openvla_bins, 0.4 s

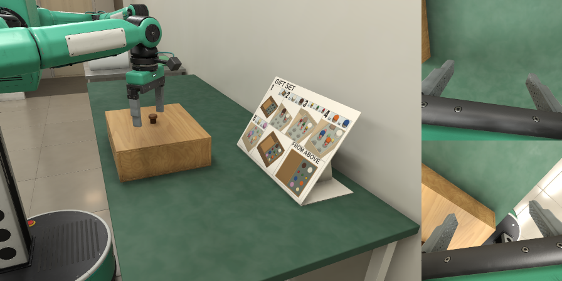R -163 -69 837, 0 91 42, -34 39 -85, 107. L -314 -359 1443, -1 90 43, -37 -40 84, 108. Base. Camera 544, 1 -91 -42

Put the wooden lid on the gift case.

131 136 107 127 127 128 255 122 124 129 128 128 128 249 128 128 128
